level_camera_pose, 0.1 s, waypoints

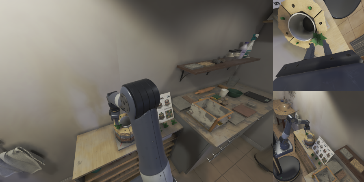R -143 566 460, 0 100 1, 4 1 -100, 30. Base. Camera 829, 0 54 84, 100 0 0
R464642365500600501504501400030 B500500500

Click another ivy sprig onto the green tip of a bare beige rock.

R472641368500600501490501400030 B500499500
